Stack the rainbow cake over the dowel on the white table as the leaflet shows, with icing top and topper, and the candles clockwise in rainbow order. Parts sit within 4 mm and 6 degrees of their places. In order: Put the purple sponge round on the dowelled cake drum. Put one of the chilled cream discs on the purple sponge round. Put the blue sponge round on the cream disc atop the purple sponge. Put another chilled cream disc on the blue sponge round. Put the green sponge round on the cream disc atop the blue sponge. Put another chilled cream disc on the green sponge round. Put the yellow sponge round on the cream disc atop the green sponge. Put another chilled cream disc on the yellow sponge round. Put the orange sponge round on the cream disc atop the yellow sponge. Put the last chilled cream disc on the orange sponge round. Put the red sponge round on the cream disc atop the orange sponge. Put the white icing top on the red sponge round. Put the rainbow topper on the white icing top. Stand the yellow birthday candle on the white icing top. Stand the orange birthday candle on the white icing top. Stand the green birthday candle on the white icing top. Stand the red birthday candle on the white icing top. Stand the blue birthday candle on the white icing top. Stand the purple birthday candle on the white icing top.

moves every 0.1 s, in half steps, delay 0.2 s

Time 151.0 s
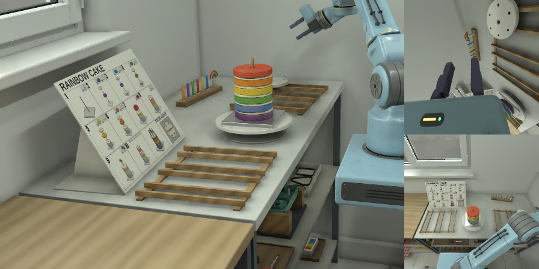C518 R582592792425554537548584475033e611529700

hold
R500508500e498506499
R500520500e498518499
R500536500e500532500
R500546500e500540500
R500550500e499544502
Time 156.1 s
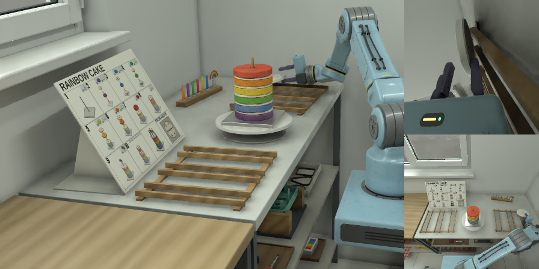C518 R569632798413522544520598492030e615571711

hold
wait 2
R500498500500502500496
hold
R500500500500500500497
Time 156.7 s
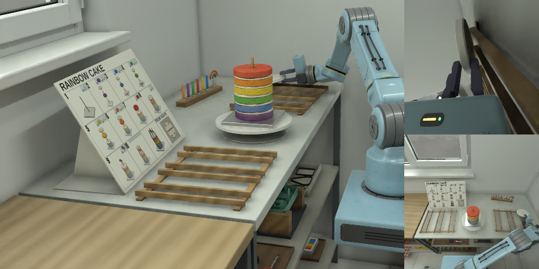C518 R569632798413522544520598492015e615571711

R500500500
R500496500
R500494500
R503488499
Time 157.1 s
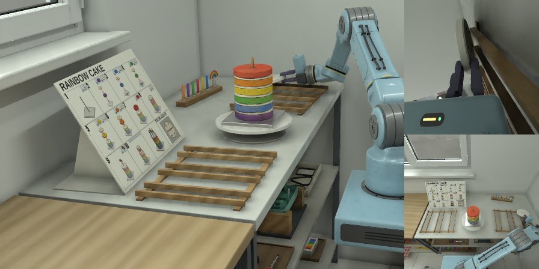C518 R569632798413522544520598492014e615571711

R503478497501500504500
R505464498505500510500
R505454498507500515500
R500444487507496515500
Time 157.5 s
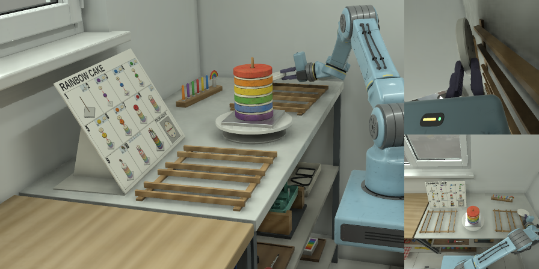C518 R570626798412517545516599494014e616569710

R491442471505492510500
R483438447505486504500
R473440427503482497500
R471444415502478494500
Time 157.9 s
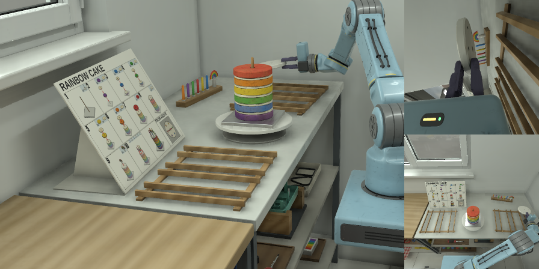C518 R567613789408510538510599498014e619562705

R468448407502474494500
R466454405502474494497
R465454402500474494500
R466456400499474496496
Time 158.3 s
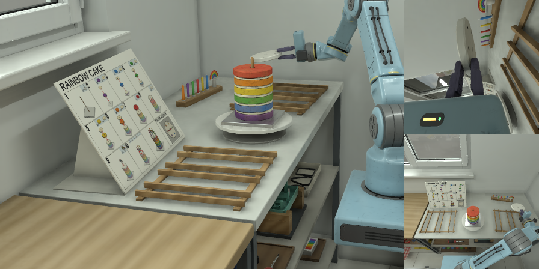C518 R560602769403514521515599502014e617549693

R467460403499474497508
R468462401498472499490
R469462399497472501500
R471462398497474503509
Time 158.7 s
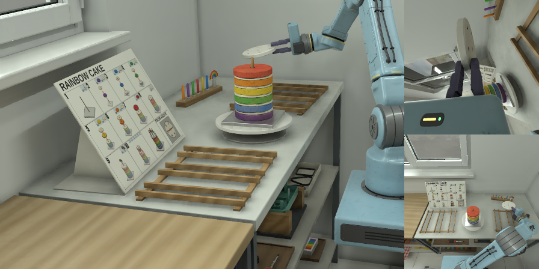C518 R554594750401516504516599504014e616540681

R474464397497474503500
R478466396497474503500
R479468394496474505500
R481470395496472505500
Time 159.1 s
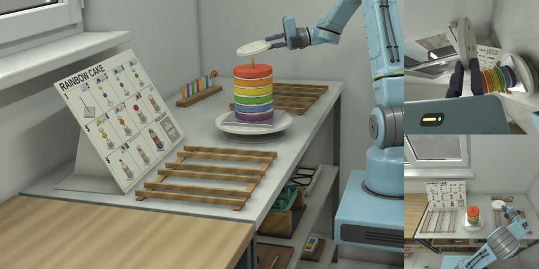C518 R548586727402514485514599505014e616533670

R483472394496472505500
R486474391495472507500
R486478391495472507500
R488486398495472507500
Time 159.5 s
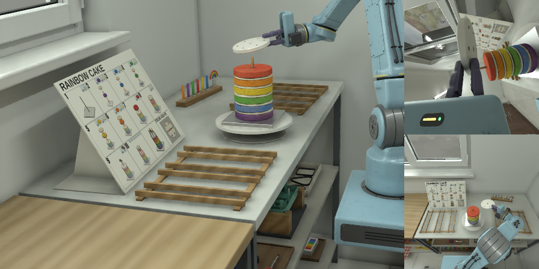C518 R543579701408509463508600504014e615529659

R493494408496474505500
R496502430497476503500
R495506449497480503500
R498506471497486503500
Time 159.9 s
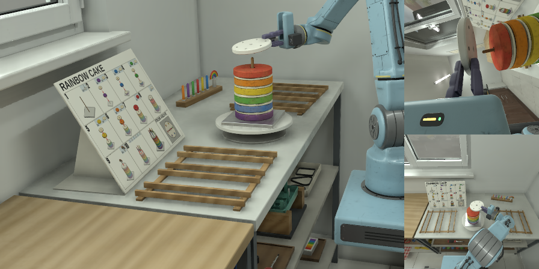C518 R541579683416505446504600503014e614527652

R500502487
R499500497
hold
hold
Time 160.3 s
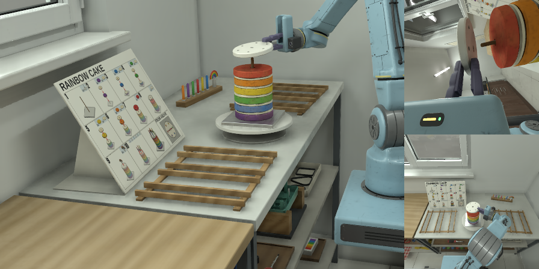C518 R541579680418504442503600502014e614527653

R497504501495502509500
R495510502491502514500
R497516503493502508500
R500520500499500502500
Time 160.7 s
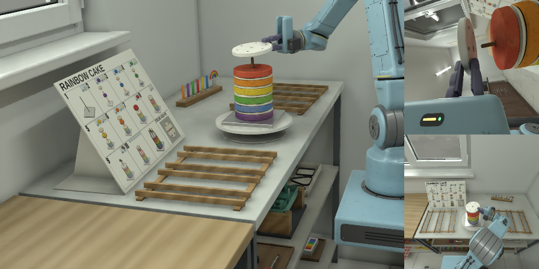C518 R540581681418497443498600498014e613528656

R500526500504500495500
R500532500505500491500
R501526498507500492500
R500518500505500493510
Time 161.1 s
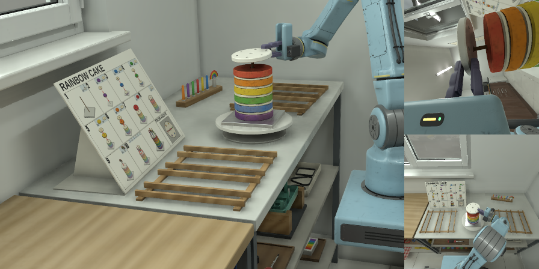C518 R541587681418502443502600501014e612529659

hold
hold
hold
R500500500
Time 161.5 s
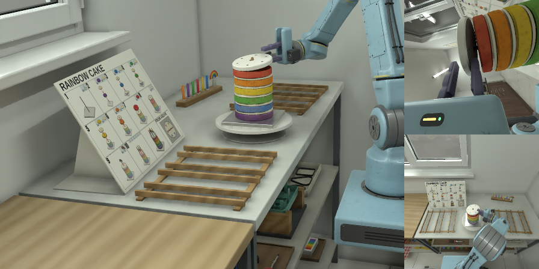C518 R541588681418505443504600503024e612529659

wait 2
R507500505509500486500
R514502509518500475500
R519500511520502475500
R522500516513502481500
R530490522512500483500
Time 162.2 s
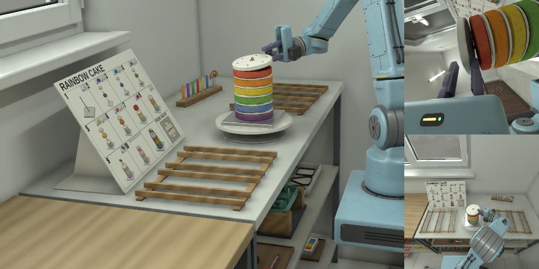C518 R543589682420521445518598512024e613527653

R536482530515500482500
R530484545522500487500
R518496562528500493500
R507504581533500497500
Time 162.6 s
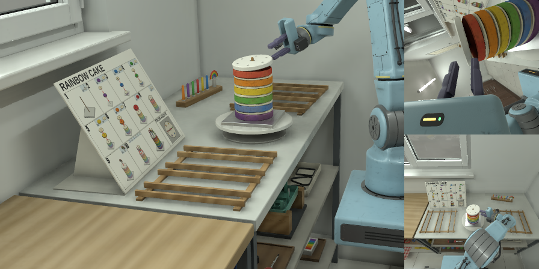C518 R549586687422535448528593522024e615526649

R495512596536500500500
R479524611537502505500
R470532617536504507500
R464536617533506508500e485534577
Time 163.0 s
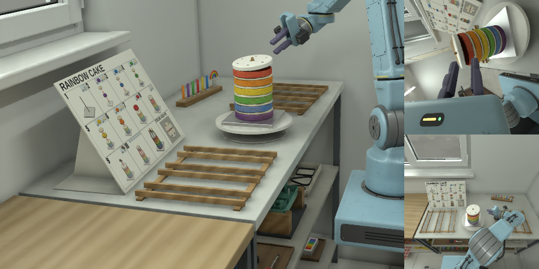C518 R550588706423549459530584545024e613529660

R461538618535506509500
R464540617533508508500
R461544618534508506500
R464544617535510504500
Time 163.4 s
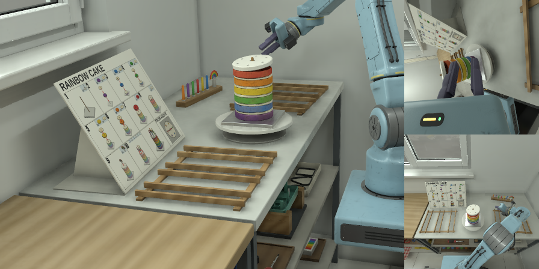C518 R541597736419554477528570566024e608538676

R464546617535510504500
R463550619537510505500
R464550617537510503500
R465550615538510501500
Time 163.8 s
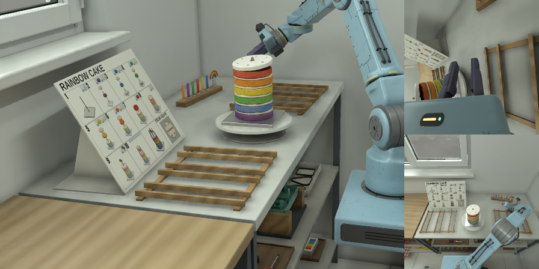C518 R534607761417555496531552580024e601549691

R463552612540510502500
R465552609540510500500
R462550603539510499500
R464544587536510500500
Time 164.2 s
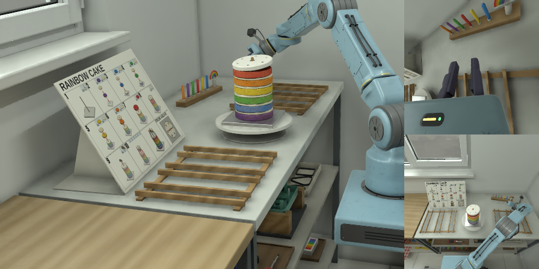C518 R527617783417554515535530589024e594565703

R467536569532508501500
R471526549526506499500
R478518532520504499500
R486506514511502500500
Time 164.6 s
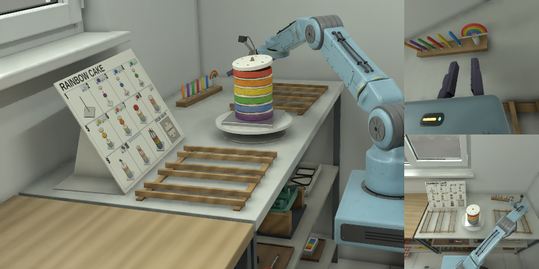C518 R519626801419549534541504591024e587580710

R496504505
hold
hold
R502492482500496500500
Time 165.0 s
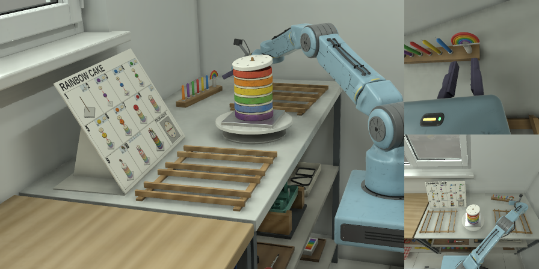C518 R518627803420547537541500591024e586582710

R507480462499490497500
R512468443498484495500
R515464429496480494500e527436472
R516456414496476494500
